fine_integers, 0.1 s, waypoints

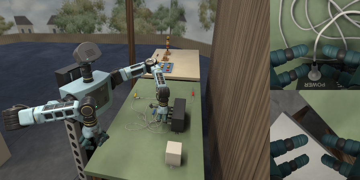R 371 -298 206, 0 -1 -100, 41 91 -1, 18, tips 19 -17 109, 19 17 109, -19 17 109, -19 -17 109. L 460 220 46, 0 0 -100, -30 95 0, 18, tips 19 17 109, 19 -17 109, -19 -17 109, -19 17 109. Base. Camera 935 -742 853, -52 72 -47, 83 56 -5
37130,-29827,20556,-6615,-30701,88,1780,1857,-1705,10938,1857,1695,10933,-1857,1732,10893,-1857,-1742,10895,46042,22035,4593,4776,-31049,-36,1816,1858,1739,10897,1857,-1697,10887,-1857,-1722,10897,-1857,1671,10868,0,0,0

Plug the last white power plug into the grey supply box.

37130,-29827,25056,-6697,-30803,147,1790,1857,-1688,10943,1857,1693,10938,-1857,1734,10911,-1857,-1782,10912,46042,22035,9593,4774,-31056,-30,1779,1857,1725,10875,1857,-1762,10870,-1857,-1731,10888,-1857,1634,10850,-14,-15,-2
